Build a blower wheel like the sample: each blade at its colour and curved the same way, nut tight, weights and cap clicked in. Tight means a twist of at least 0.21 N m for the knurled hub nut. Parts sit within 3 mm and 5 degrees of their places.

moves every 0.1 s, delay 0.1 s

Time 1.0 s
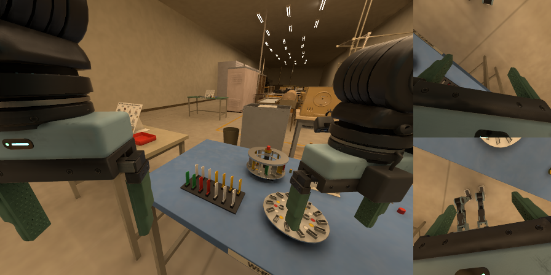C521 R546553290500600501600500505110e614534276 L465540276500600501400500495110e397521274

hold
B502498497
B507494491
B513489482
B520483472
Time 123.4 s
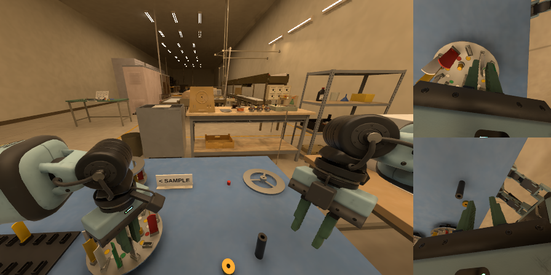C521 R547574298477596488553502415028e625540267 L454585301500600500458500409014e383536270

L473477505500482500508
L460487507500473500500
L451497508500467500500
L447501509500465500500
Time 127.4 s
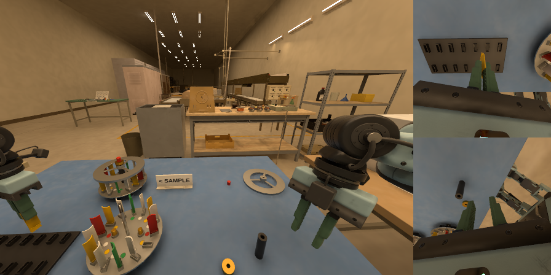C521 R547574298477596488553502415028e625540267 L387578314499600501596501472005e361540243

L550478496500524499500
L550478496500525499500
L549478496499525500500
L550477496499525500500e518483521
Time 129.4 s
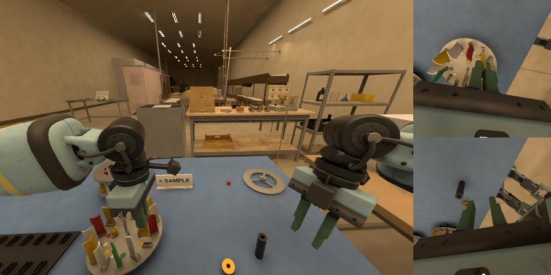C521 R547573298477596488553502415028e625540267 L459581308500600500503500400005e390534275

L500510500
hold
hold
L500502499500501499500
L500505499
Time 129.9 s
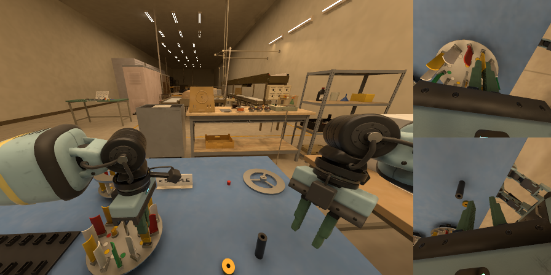C521 R547573298477596488553502415028e625540267 L459584308500600500502500400005e390536275

L500507499
L500506500
L500507500
L500507500
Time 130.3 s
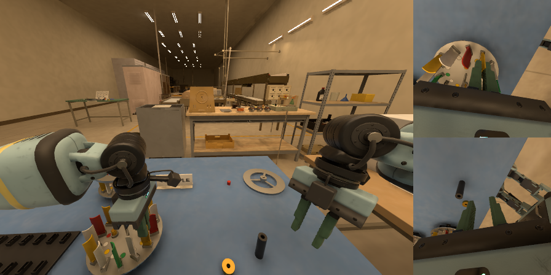C521 R547573298477596488553502415028e625540267 L459587308501600500502500400005e389538275

hold
L500501500
hold
hold
R495503504501499498510 L500501500500500499515
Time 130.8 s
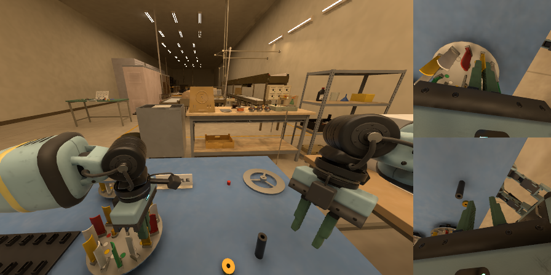C521 R547574299477597488553502416028e625540267 L459588308501600500502500400005e389538275

R488507508503498495500 L500500500500500499509
R481512513504497491500 L499493500
R476516518506497489500 L499483500
R473519519507496489500e465491528 L496472500
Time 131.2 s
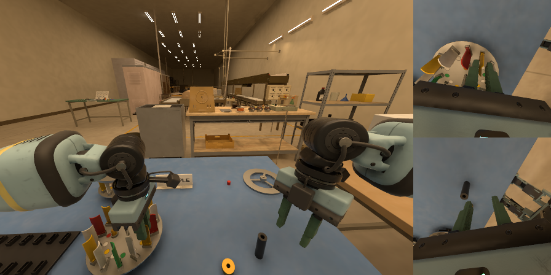C521 R540578304489599493557501418038e615538276 L459584307502600500502500400014e389537274

R475519517506496490500 L490466499
R483517512505498493500 L479465499
R491514506503499496500 L469468499
R497507502 L465472498
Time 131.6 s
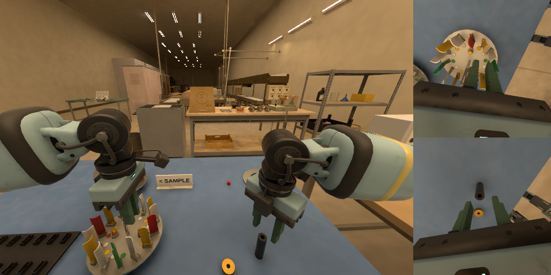C521 R532586309500600499560500420038e605538283 L451571307502600500502500400014e384532270

L465477498
R500501500 L474489498499500500500
L484499499
L493503500
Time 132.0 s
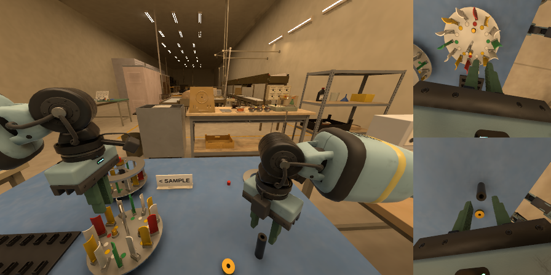C521 R532587309500600500560500420038e605538284 L439565306502600500502500400014e378532264

hold
hold
hold
R502508502501500500500
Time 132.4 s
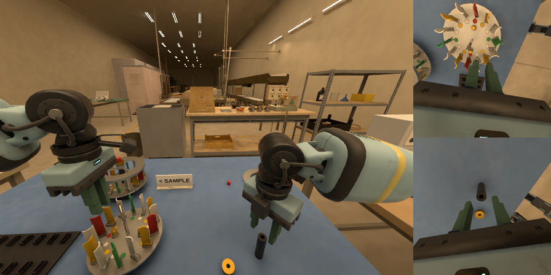C521 R532587309500600500560500420038e605538284 L439565306502600500502500400014e378532264

R504517503
R504523503
R502522501 L502500500500499500500
R500516500 L510499499500493500500e506493503
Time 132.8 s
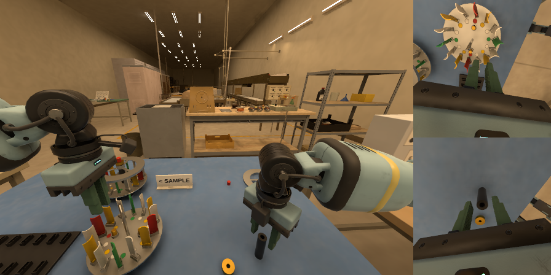C521 R533595310500600501560501420038e606542284 L439565306502600500503500400014e378532264

R500509500501500500462 L521500499500485501534
L535508498500474501500
R501499500 L546517497500466500500
R501491500 L551522496500462500500
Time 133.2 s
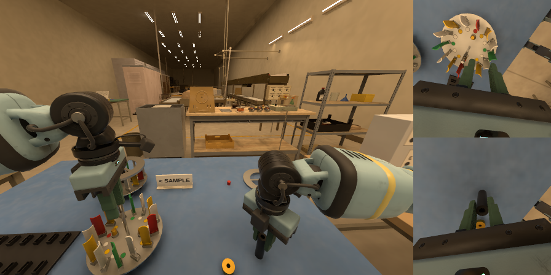C521 R533597310500600501560501420021e606543284 L453568306501600500537500407043e386529270

R505481500 L552523496500461500500e535492521
R520473501 L552523496501460500500
R535470502e524488480 L552522496501460500500
R545473502e530491474 L553522496500461500500
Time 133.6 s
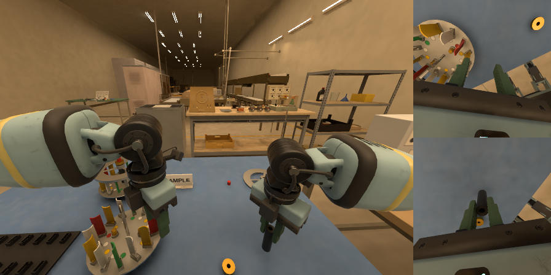C521 R541587311500600502560501420021e612539279 L476578304500600500583500444048e402526279

R548475502e530494472 L552523497500461500500
R549476502e528498472 L552523496500461500500
R549476502e524498473 L551523496501461500500
R549479501e522499473 L546527496501465500500
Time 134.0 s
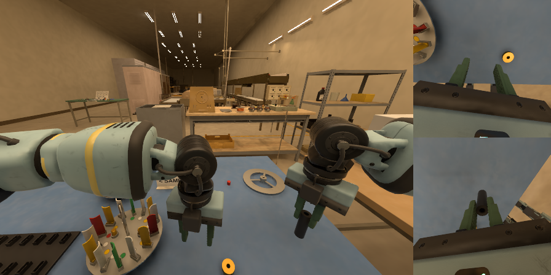C521 R562576312500600501560501420021e624538267 L498589302500600500600500499048e423526285

R547482502500500500500 L539530497500471500500
R534494502 L525528498500481499500
R520505501 L511522500500491499500
R508506501 L502512500500497499500
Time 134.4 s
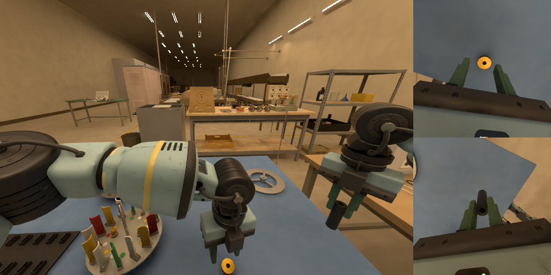C521 R578573312500600501560501420021e631539259 L510601301500600499596500529048e435530288

L500504500
R500500500
hold
L500501500
L503505497
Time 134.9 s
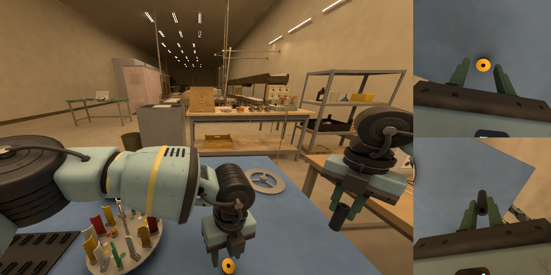C521 R578573312500600501560501420021e631539258 L510601301500600500596500529048e435531288

L505510495
L505513495
L503513497
L501510499
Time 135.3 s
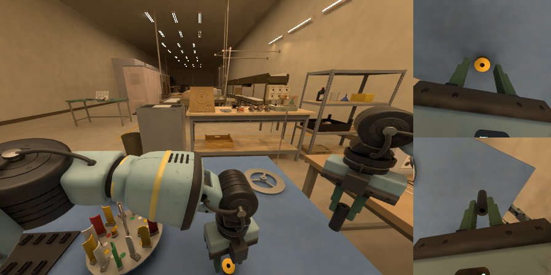C521 R578573312500600501560501420021e631539258 L512605299500600500596500529048e437533288

L500506500
hold
hold
L500500500501500500460
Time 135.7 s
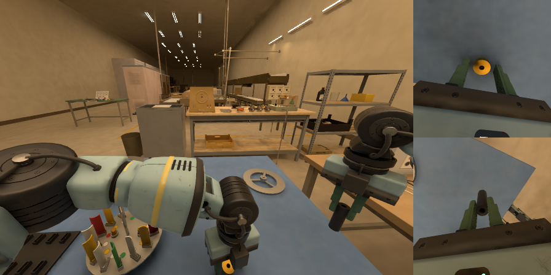C521 R578573312500600501560501420021e631539258 L512608299500600500596500529048e437534289

L500500500501500500460
L500500500500500500460
L500499500500500500469
L500498500
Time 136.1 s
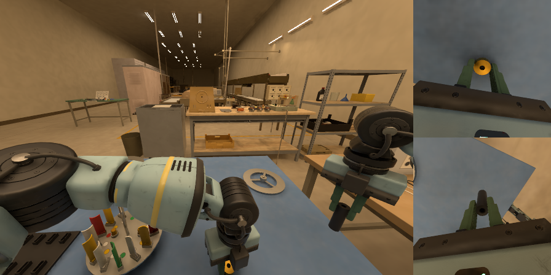C521 R578573312500600501560501420021e631539258 L512608299500600500596500529031e437534289

L500490500
R498500500 L499479500
R490497499 L496466500
R480494498 L491457499
